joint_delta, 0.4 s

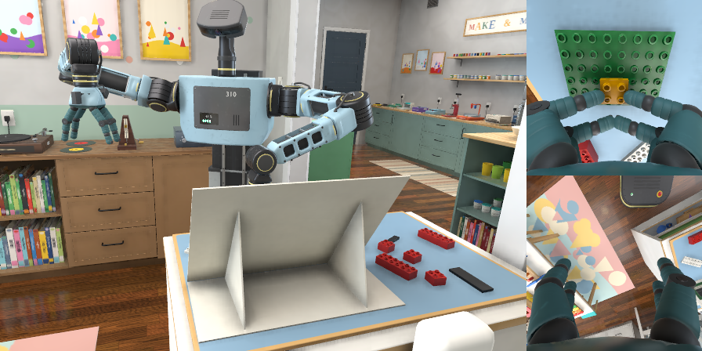R joints 125 64 -108 110 -71 98 135, 426 -280 273, 0 0 -100, 0 100 0, 112, tips 19 -66 131, 19 66 131, -19 66 131, -19 -66 131. L joints 92 49 -115 109 -96 68 76, 432 194 24, 0 0 -100, 96 27 0, 20, tips 19 18 108, 19 -18 108, -19 -6 108, -19 6 108. Torso joints 708. Base. Camera 1323 350 460, -95 -16 -27, -17 98 3

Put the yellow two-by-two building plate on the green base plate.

L499502499500498498498485t500497498i500505497m500504498r500496497
